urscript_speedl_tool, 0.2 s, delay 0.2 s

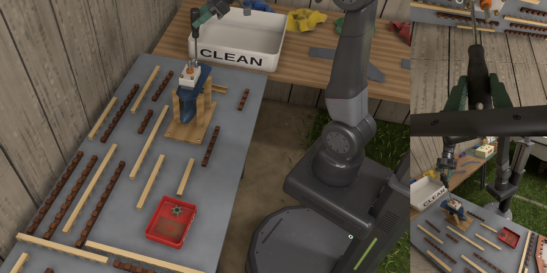R -27 680 1122, -74 67 -6, 6 -2 -100, 32. Base. Camera 1115, 0 74 67, 100 0 0

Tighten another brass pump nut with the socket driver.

speedl(in_tool([-0.033, 0.006, -0.028, 0.00, 0.00, 0.00]), a=5)
rq_move(254)
set_base([0.000, 0.000, 0.00])
